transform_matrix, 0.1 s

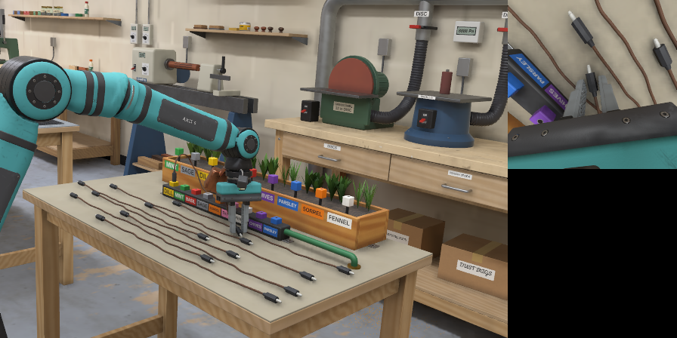R 784 -223 18, -8 -11 -99, -82 57 0, 21. Camera -398 -1068 505, 81 55 -22, 57 -82 6
matrix: -0.561 -0.824 -0.083 0.784 -0.816 0.567 -0.114 -0.223 0.141 0.003 -0.990 0.018; gripper: 0.021

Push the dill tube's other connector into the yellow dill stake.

matrix: -0.559 -0.825 -0.082 0.784 -0.817 0.565 -0.116 -0.223 0.142 0.002 -0.990 0.015
